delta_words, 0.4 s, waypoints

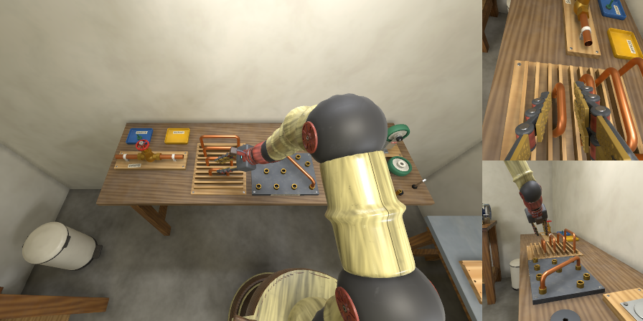R -82 788 486, -69 69 21, 2 -27 96, 32. Camera 1772, 0 84 54, 100 0 0

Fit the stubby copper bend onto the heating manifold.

R left 10 down 17 away 3 tipaway 0
